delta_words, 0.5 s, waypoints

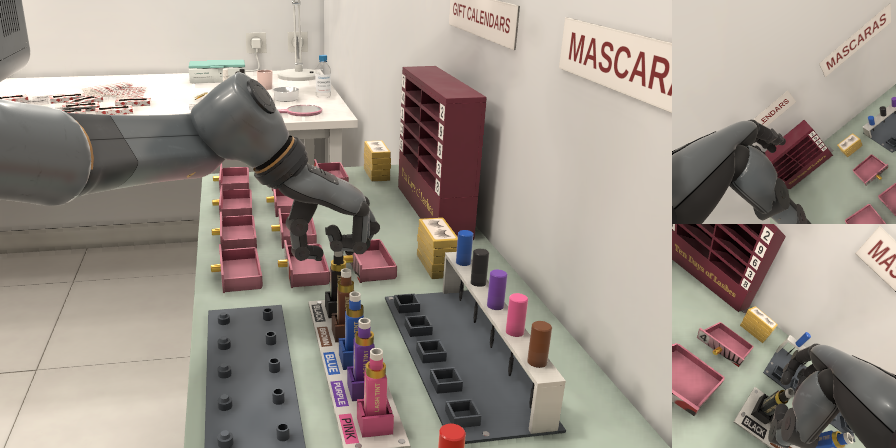R -1 372 766, 3 100 1, 99 -3 16, 15, tips 18 24 108, 26 68 109, 6 44 75, -13 40 66. L -25 57 1043, 0 100 0, -99 0 -12, 96, tips 17 13 122, 29 -106 123, 6 -107 125, -18 -107 121. Base. Camera 448, 0 39 92, 100 0 0

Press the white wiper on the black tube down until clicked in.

R left 13 down 11 away 7 tipaway 1 tipright 3 open 1t499500500i500500500m500500500r500500500 L right 0 B500500500
